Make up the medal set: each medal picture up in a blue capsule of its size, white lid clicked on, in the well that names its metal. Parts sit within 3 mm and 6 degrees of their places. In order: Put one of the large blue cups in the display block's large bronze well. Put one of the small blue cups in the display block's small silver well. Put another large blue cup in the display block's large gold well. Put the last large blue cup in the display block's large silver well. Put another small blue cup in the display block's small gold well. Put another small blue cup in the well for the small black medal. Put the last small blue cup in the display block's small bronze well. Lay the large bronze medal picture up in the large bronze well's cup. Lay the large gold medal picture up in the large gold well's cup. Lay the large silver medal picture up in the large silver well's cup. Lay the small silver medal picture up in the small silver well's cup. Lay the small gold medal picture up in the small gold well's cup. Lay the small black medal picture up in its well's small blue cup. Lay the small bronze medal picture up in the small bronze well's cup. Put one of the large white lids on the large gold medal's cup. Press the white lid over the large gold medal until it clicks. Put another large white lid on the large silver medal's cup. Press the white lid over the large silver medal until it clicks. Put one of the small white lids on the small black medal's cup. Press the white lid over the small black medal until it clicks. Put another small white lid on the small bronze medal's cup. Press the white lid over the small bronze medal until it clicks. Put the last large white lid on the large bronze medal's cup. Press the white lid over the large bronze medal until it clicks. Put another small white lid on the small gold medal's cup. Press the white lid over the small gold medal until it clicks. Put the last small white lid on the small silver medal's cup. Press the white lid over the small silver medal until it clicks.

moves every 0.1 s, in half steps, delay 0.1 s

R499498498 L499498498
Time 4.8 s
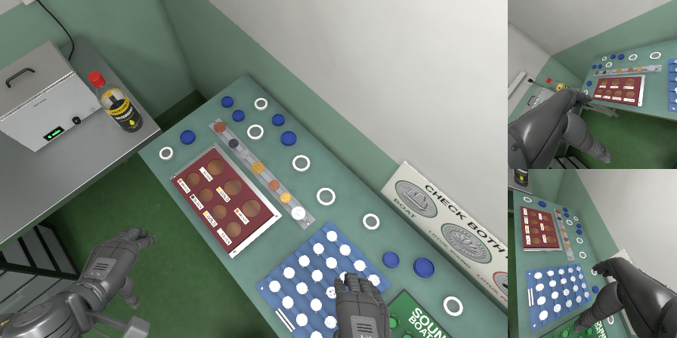C565 R519655252500600500510500599096t515488623i521606624m504606625r487607622l472604602e582637195 L429651272500600500490500401096t515512623i521394624m504394625r487393622l472396602e352627234

R498492496 L498492496e502504505
R498478495502500499500e497502512 L498476495502500499500e507506512
R498458495e493498523 L499458494e512502517
R499444494e489490525 L499444494e516492517
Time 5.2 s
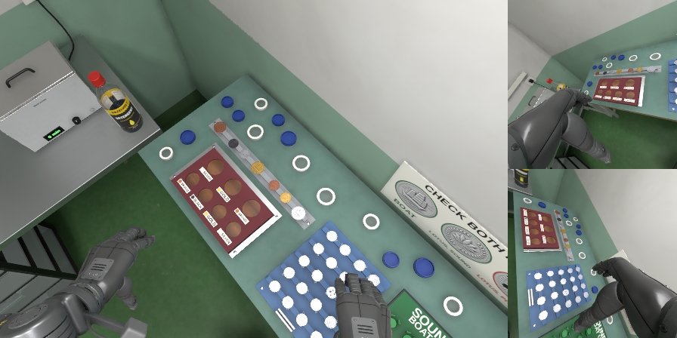C565 R519651252500600501510499599096t515488623i521606624m504606625r487607622l472604602e581637197 L429647271500600500490500401096t515512623i521394624m504394625r487393622l472396602e353627235

R498442496e489476516 L498444496e516482511
R498454496e492474508 L498454496e511480506
R499454498e492472506 L497454499e511476504
R500450500e492470506 L500452500e512472501
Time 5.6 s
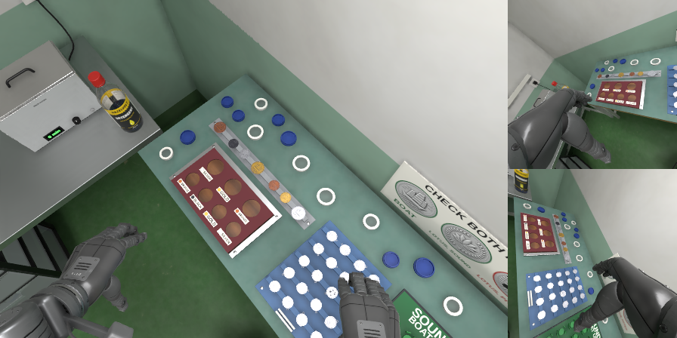C565 R519642251500600501510499599096t515488623i521606624m504606625r487607622l472604602e580633199 L429638271500600500490500401096t515512623i521394624m504394625r487393622l472396602e355625237

R500456500e492472506 L500458500e510476502
R498460501e492474506 L500460500e511478504
R498456501e492474506 L498456501e512476503
R498460501e492476506 L498460501e513482505
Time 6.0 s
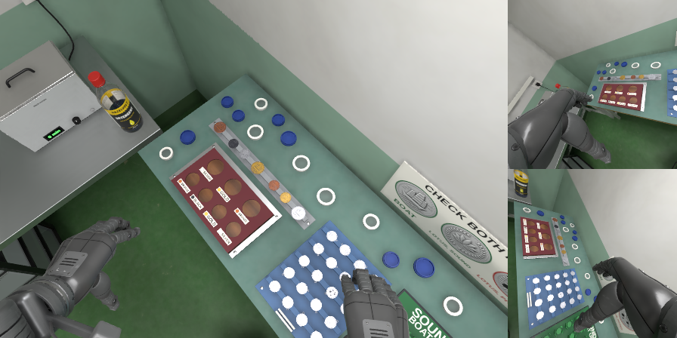C565 R519634252500600501510499599096t515488623i521606624m504606625r487607622l472604602e578628200 L429629271500600500490500401096t515512623i521394624m504394625r487393622l472396602e357620237

R498474501498500501500e491490508 L498476501e515498509
R498490501e492504512 L500492500498500501500e512510512
R500498500
hold
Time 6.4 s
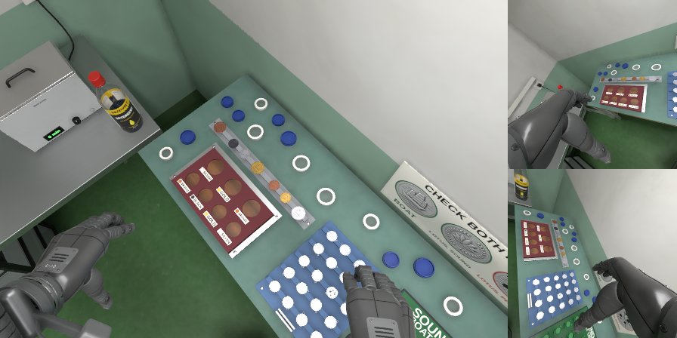C565 R519630252500600499510501599096t515488623i521606624m504606625r487607622l472604602e577626202 L429626272500600499490499401096t515512623i521394624m504394625r487393622l472396602e360619239

hold
hold
hold
B502503496
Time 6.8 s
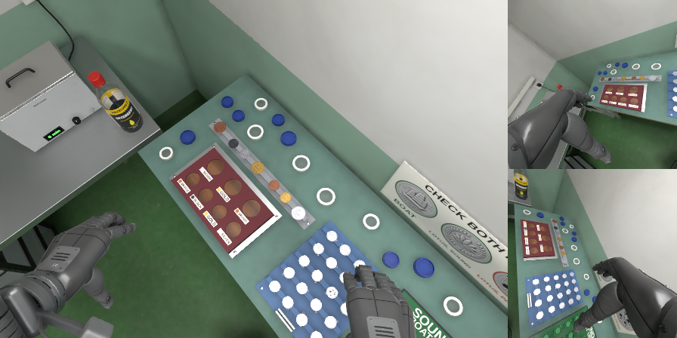C565 R519630252500600500510500599096t515488623i521606624m504606625r487607622l472604602e577626202 L429626272500600499490499401096t515512623i521394624m504394625r487393622l472396602e360619239

B506510487
B511519476
B517528465
B522537455
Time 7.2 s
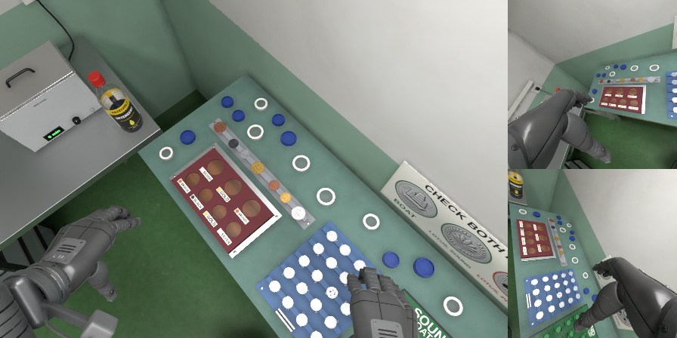C565 R519630252499600500516500599096t515488623i521606624m504606625r487607622l472604602e573626200 L431625277500600500484500401096t515512623i521394624m504394625r487393622l472396602e359619249

B527543446
B530548439
B534553433
B536556428
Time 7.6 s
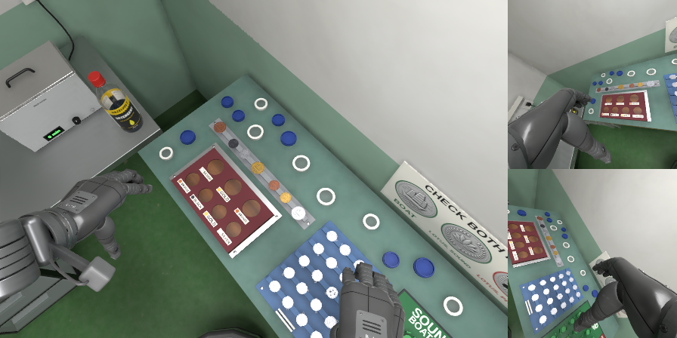C565 R516630255500600500533500594096t515488623i521606624m504606625r487607622l472604602e561626193 L433626294500600500467500406096t515512623i521394624m504394625r487393622l472396602e359619279

B538559425
B539560423
B540561423
B538558425
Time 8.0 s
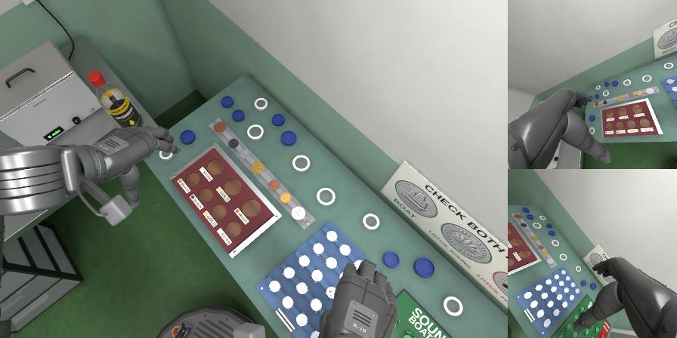C565 R514630258500600500553500585096t515488623i521606624m504606625r487607622l472604602e544626188 L442625315500600500447500415096t515512623i521394624m504394625r487393622l472396602e366619316

B536555429
B534552432
B530547441
B526541448
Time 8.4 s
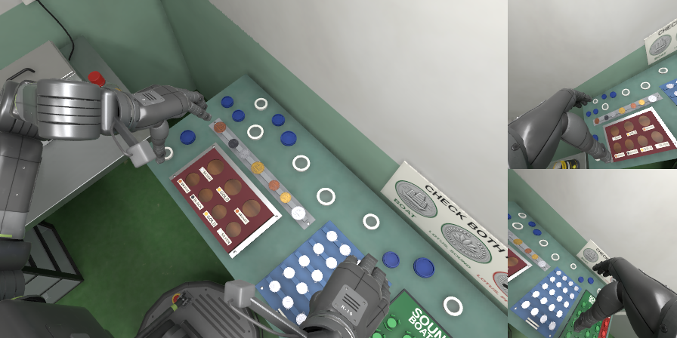C565 R513630261500600500567500574096t515488623i521606624m504606625r487607622l472604602e532626186 L452626330500600499433499426096t515512623i521394624m504394625r487393622l472396602e376619340

B521534457
B515525467
R500498491 B510518478
B505509489
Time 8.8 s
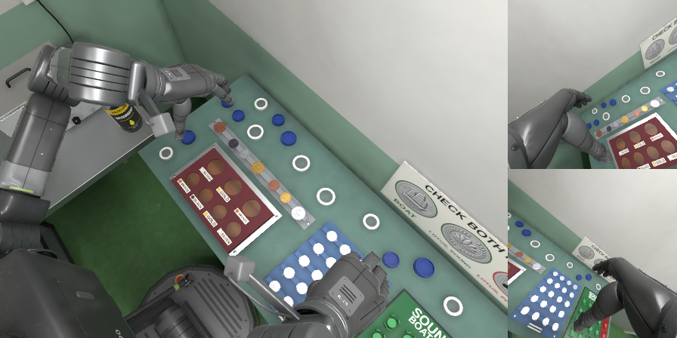C565 R513630263500600500576500566096t515488623i521606624m504606625r487607622l472604602e521626186 L461626339500600499425499434096t515512623i521394624m504394625r487393622l472396602e388619362

hold
hold
hold
hold
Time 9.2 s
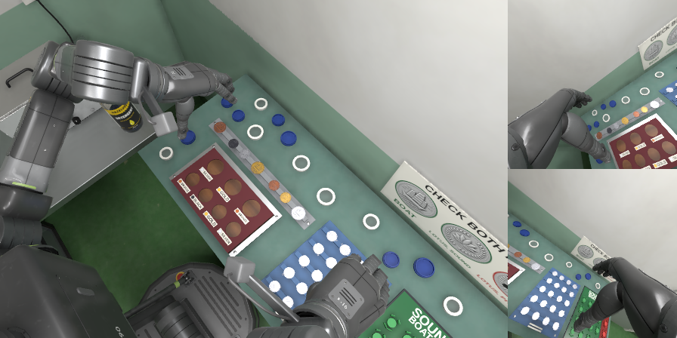C565 R513630262500600500576500565096t515488623i521606624m504606625r487607622l472604602e520626187 L461625338500600500424500435096t515512623i521394624m504394625r487393622l472396602e388619362

hold
hold
hold
hold
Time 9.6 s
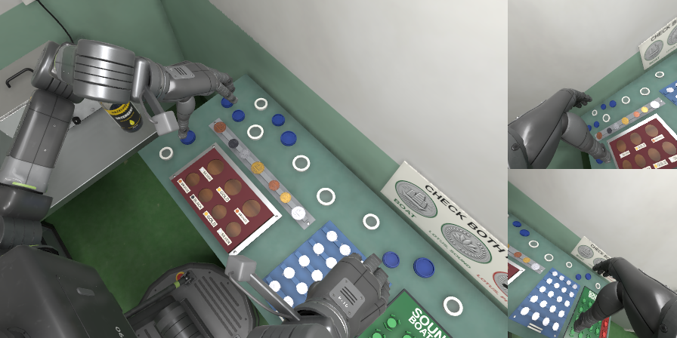C565 R513630263500600500576500565096t515488623i521606624m504606625r487607622l472604602e520626187 L461626339500600500424499435096t515512623i521394624m504394625r487393622l472396602e389619362

hold
Lm500503500
Li498500500m500520498r500513502l500503502
Li496500500m500547483r500546492l502524507
Li495500500m502555459r502561468l506556494
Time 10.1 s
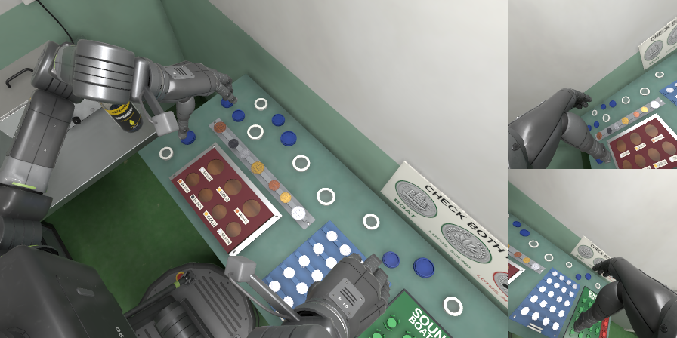C565 R513630263500600500576500565096t515488623i521606624m504606625r487607622l472604602e520626187 L461626339500600500424499435096t515512623i520394624m504408624r487402623l472398604e389619362

Lm502538455r503548450l507560465
Li498500500m502514468r502520455l504537454
Ll501508468
Lr500500492l500499486
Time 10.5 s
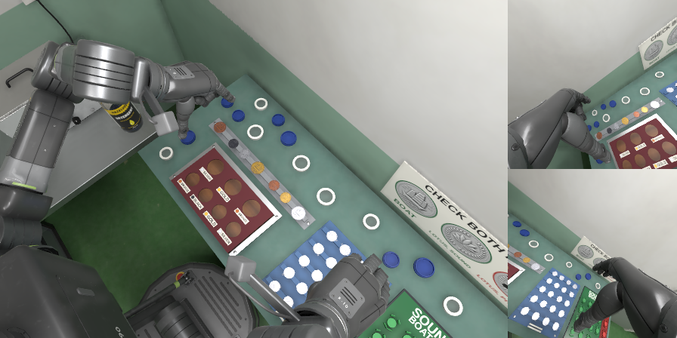C565 R513630263500600500576500565096t515488623i521606624m504606625r487607622l472604602e520626187 L461626339500600500424499435072t515512623i515395624m506456575r490460569l478462565e389619362

Lr500500498
Rm500497500 Ll501499497
Ri498500500m500480498r500487501l500497502 Ll501500498
Ri496500500m501453483r500460494l502476507
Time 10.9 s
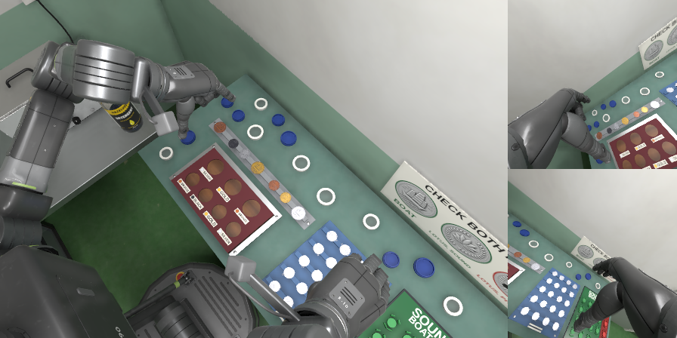C565 R513630263500600500576500565096t515488623i521606624m504600625r487603622l472604603e520626187 L461626339500600500424499435072t515512623i515394624m506456575r490460567l479461560e389619362

Ri495500500m502445459r502439468l506444494
Rm502462455r503450451l507440465
Ri498500500m501486468r502476457l504463454
Rl501492468
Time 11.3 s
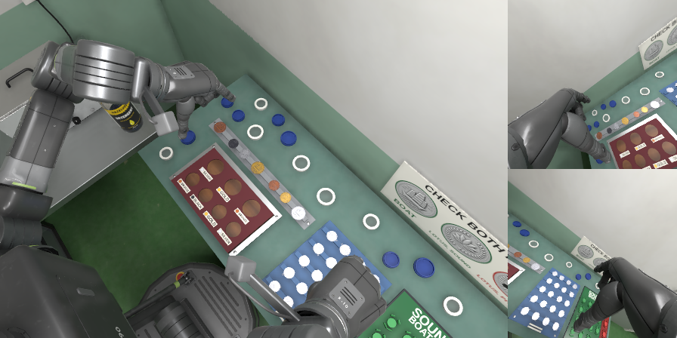C565 R513630263500600500576500565071t515488623i516604624m506544578r490539576l479538574e520626187 L461626339500600500424499435072t515512623i515394624m506456575r490460567l479461559e389619362

Rm500499496r500500494l500501486
Rt500501500i500499500r500501495l501501494 Lt500499500i500501500
R512508501500502500500t500506501i500493501e499502492 Lt500494502i500506502
R532522508503506501500t500511501i500488501e497504477 Lt500489501i500511501
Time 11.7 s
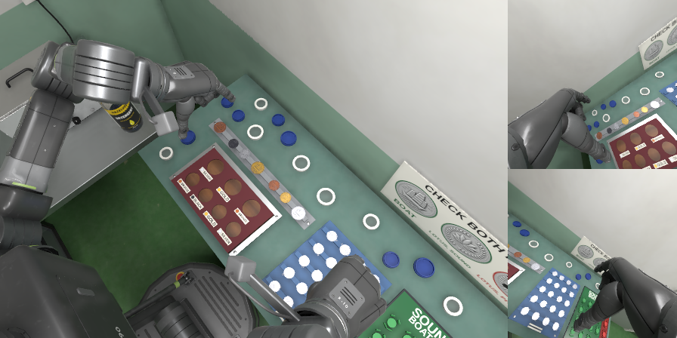C565 R514630263500600500576500565068t515490623i516602624m506543574r490540567l479539560e520626187 L461626339500600500424499435069t515510623i515396624m506456575r490460567l479461559e389619362

R554540513505510502500t500514500i500485497e495512469 Lt500486500i500515498
R571556517505512502500t500513495i500489495 Lt500489498i500512496
R581568519505514502500t500507497i500494495 Lt500492494i500504497
R583574520507516501500t500504496i500499499 Li500502496
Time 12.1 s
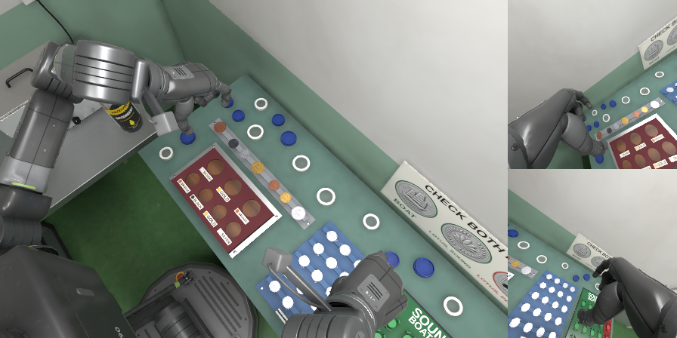C565 R527640267498600503581500559044t515506621i516586620m506543574r490540567l479539559e520630182 L461626339500600500424499435046t515495622i515412622m506456575r490460567l479461559e388619362

R583578520508516503500t500501503i500498501m500500498r500500498l500500499 Lt500498501i500502500m500500499r500499499
R582580518508516503500t502500499i500500499m500501500r500500499l500500501 Lt500502502i500501498
R581584519508516503500t500500497m500500501l500500501 Lt500500499
R579584520507516501500t497500497m500500501 Lt499499497
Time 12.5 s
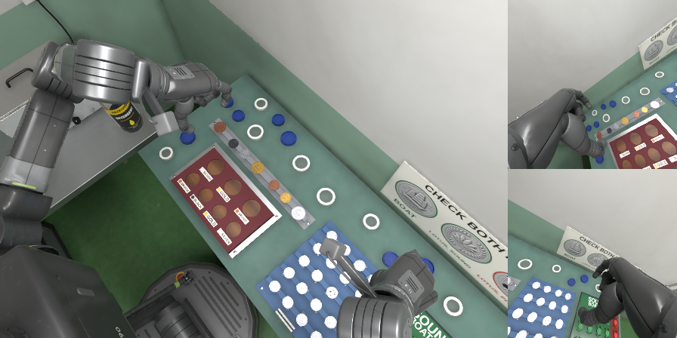C565 R543656271496600508586500550043t517507620i516585620m506544574r490540566l479539560e520638181 L461626339500600500424499435044t516494621i516414620m506456574r490460566l479461559e388619362

R576586519507516501500t498501498 Lt498498497m500500501
R576588519507516501500i499500500 Lt500499498
R573588518509516500500
R572588519509518500500
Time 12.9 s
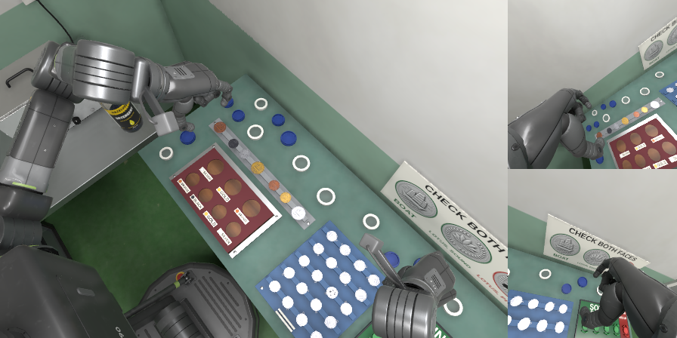C565 R556671274495599512591499542042t515508618i515586619m506544574r490540566l479539560e520643182 L461626339500600500424500435042t515492618i516414619m506456575r490459566l479461559e388619362

R570592520507518501500
R567592519508516503500
R567596519508516503500
R565596518507516501500
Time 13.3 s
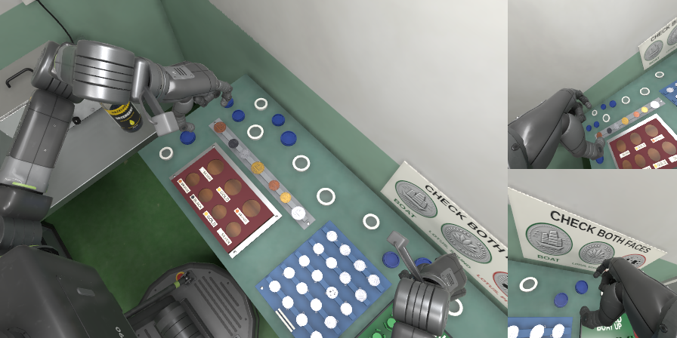C565 R572692278495598518595500531042t515508618i515586619m506544574r490540566l479539560e519653189 L461626339500600500424500435042t515492618i516414619m506456575r490459566l479461559e388619362

R557598516507516501500
R549596513507516501500
R537588510507514501500e493532538
R523572507506512499500
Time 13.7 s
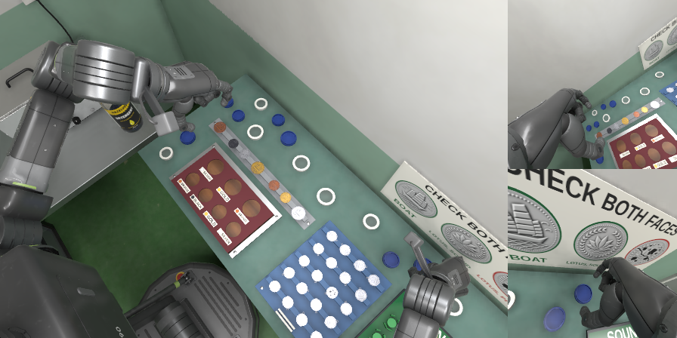C565 R582709280495598522597500522042t515508618i515586619m506544574r490540566l479539560e518659195 L461626339500600500424499435042t515492618i516414619m506456575r490459566l479461559e388619362

R509544505504508500500
R499518503
R498500501
hold
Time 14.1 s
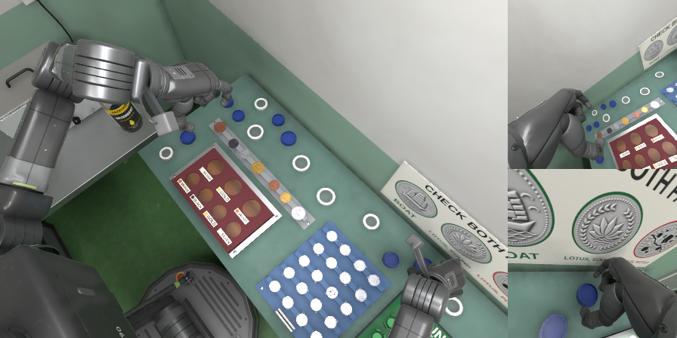C565 R584717281495597524598500518042t515508618i515586619m506544574r490540566l479539560e517662199 L461625339500600500424499435042t515492618i516414619m506456575r490459566l479461559e388619362

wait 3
R498494501 L496498500
R498492501
hold
hold
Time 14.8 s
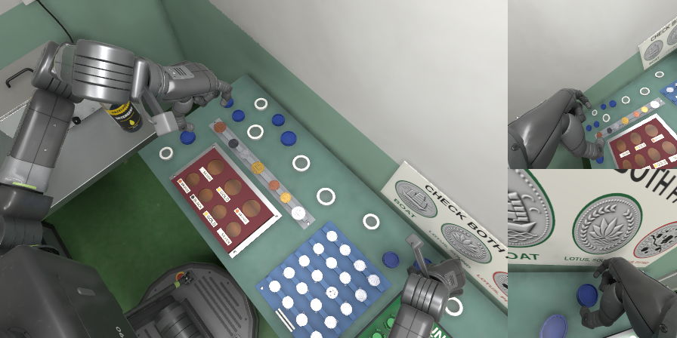C565 R584716281495597524598500518042t515508618i515586619m506544574r490540566l479539560e517662199 L461626339500600500424499435042t515492618i516414619m506456575r490459566l479461559e388619362

hold
R495514498t500503495i500496494
R493530499t500504493i500495493
R493538499t500504492i500496492
R497530499t501504493i501496493
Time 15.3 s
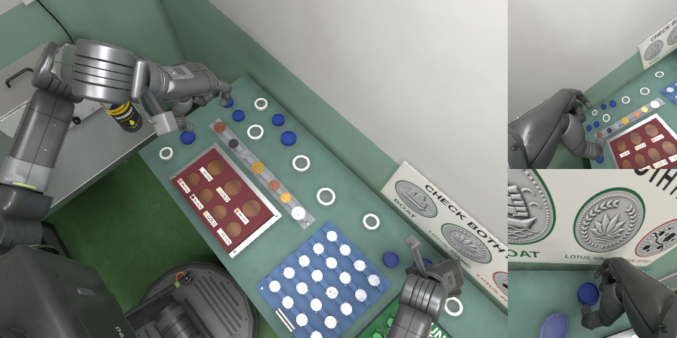C565 R583719281495597524598500518037t515511614i515582614m506544574r490540566l479539560e517663199 L461625339500600500424499435042t515492618i516414619m506456575r490459566l479461559e388619362

R499516498t501504495i501496495
Rt501504497i501496498
R497498499t501505499i501495500
Rt501505499i501495500
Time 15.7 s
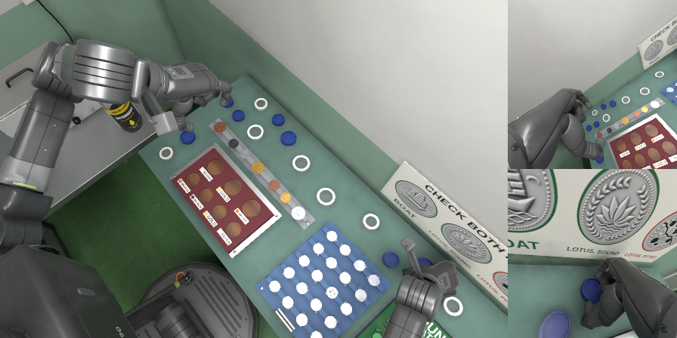C565 R583724281495597524598500518028t516517607i516576607m506544574r490540566l479539560e516665200 L461626339500600500424499435042t515492618i516414619m506456575r490459566l479461559e388619362

Rt500501500i500499500
Rt500503500i500497499m500500498r500501498l500500498
R498494501m500500497r500500497l501500497
R498488501t500503499i500496499m500500497
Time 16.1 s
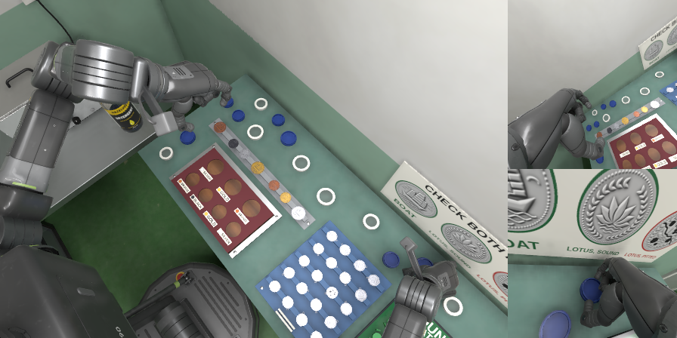C565 R583723281496597524598500518028t516517607i516576608m506544573r490540565l478539559e516665200 L461625339500600500424499435042t515492618i516414619m506456575r490459566l479461559e388619362

R496472502m500500497r500500497l501500497
R488458503500496500500
R462448512502490499500m500500497r500501498l500501498
R434448523500482500500
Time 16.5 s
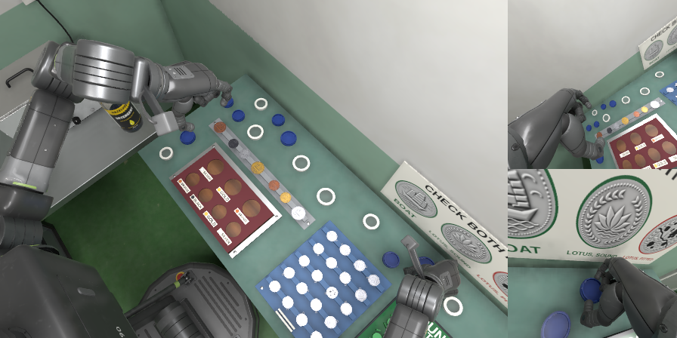C565 R583720281495597524598500519027t516517607i516576608m506544570r490540562l479539556e517664199 L461626339500600500424499435042t515492618i516414619m506456575r490459566l479461559e388619362

R407456532500478500500e504486474
R394464538500476500500e503490481
R387474541500476500500e501496487
R385480542500474500500e498502496
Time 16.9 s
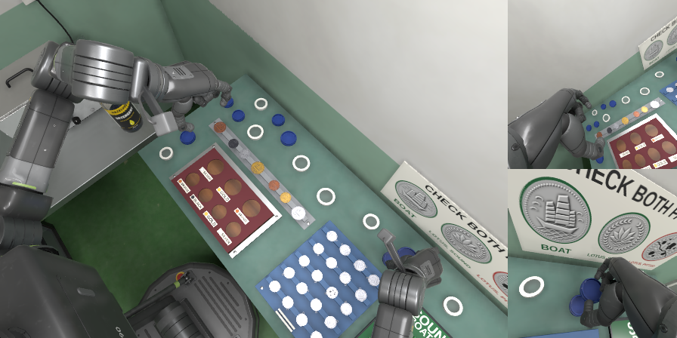C565 R564711288492597524594499533027t516517607i516576608m506544568r490541561l479540555e517662193 L461625339500600500424499435042t515492618i516414619m506456575r490459566l479461559e388619362

R387486541498474501500
R387488541501474502500
R384490540501474502500
R384492540501476502500
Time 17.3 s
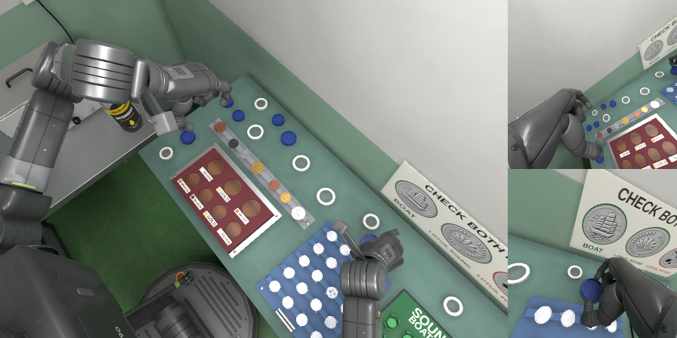C565 R545708295489597522588500547027t516517607i516576608m506544568r490541561l479540555e517663194 L461625339500600500424499435042t515492618i516414619m506456575r490459566l479461559e388619362

R385494542500476500500e499508529
R385496542500474500500
R385496542500474500500
R387498541500474500500
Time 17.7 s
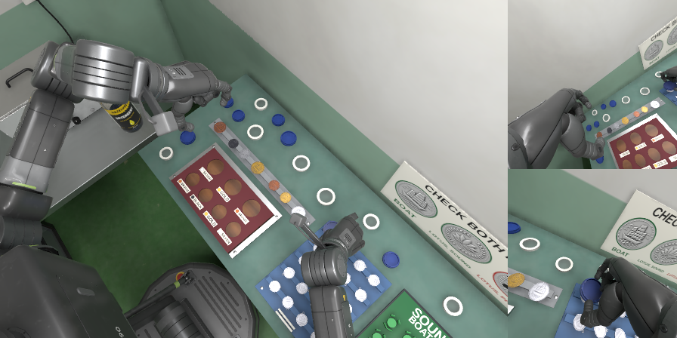C565 R521708304485597520578500562027t516517607i516576608m506544568r490541561l479540555e516665201 L461626339500600500424499435042t515492618i516414619m506456575r490459566l479461559e388619362

R384500540498476501500
R382502541499474503500
R382506541501474502500e486516558
R387510541500474500500e483516560
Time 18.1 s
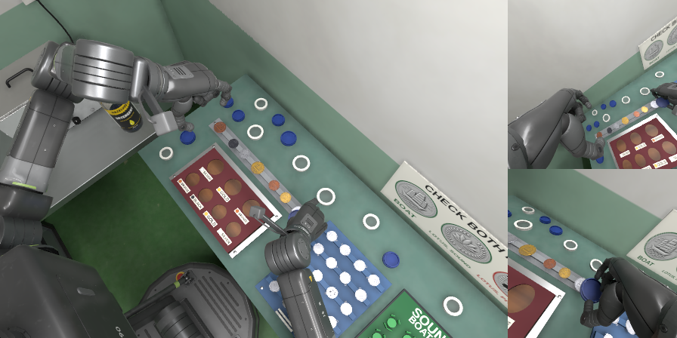C565 R501708311482597517569500573027t516517607i516576608m506544568r490541561l479540555e514668208 L461625339500600500424499435042t515492618i516414619m506456575r490459566l479461559e388619362

R391512539500476500500e479516562
R396516537500478500500e474520560
R414524529500480500500
R439526520502484499500
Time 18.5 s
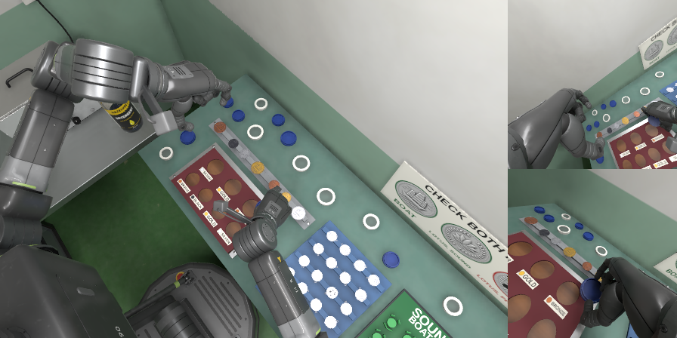C565 R478711319479597513554500584027t516517607i516576608m506544568r490541561l479540555e509673222 L461626339500600500424499435042t515492618i516414619m506456575r490459566l479461559e388619362

R467520510
hold
R499500498501500502500
hold
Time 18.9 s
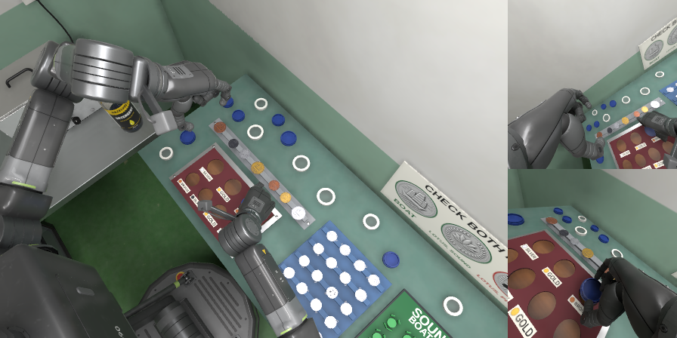C565 R472715322479597512550500587027t516517607i516576608m506544568r490541561l479540555e507675224 L461626339500600500424499435042t515492618i516414619m506456575r490459566l479461559e388619362

hold
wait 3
R500498496t499503499i501496499m500500499r500501499
hold
hold
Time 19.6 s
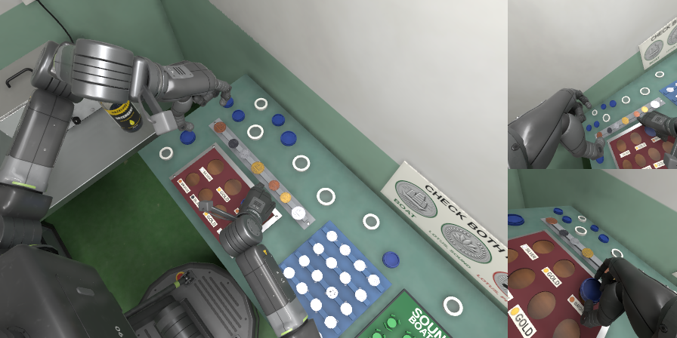C565 R472715321478597512550500587027t516517607i516576608m506544567r490541560l479540555e508675223 L461626339500600500424499435042t515492618i516414619m506456575r490459566l479461559e388619362

hold
R501514497
R504526498
R504532498
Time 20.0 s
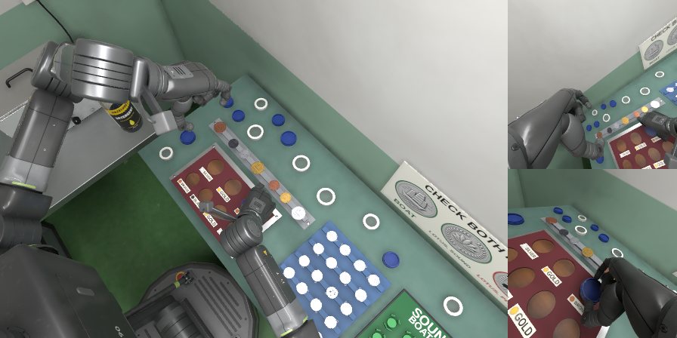C565 R472716321478597512550500587027t516518607i517576608m506544567r490542560l479540555e508675223 L461626339500600500424499435042t515492618i516414619m506456575r490459566l479461559e388619362

R502520499
R499512498
hold
hold
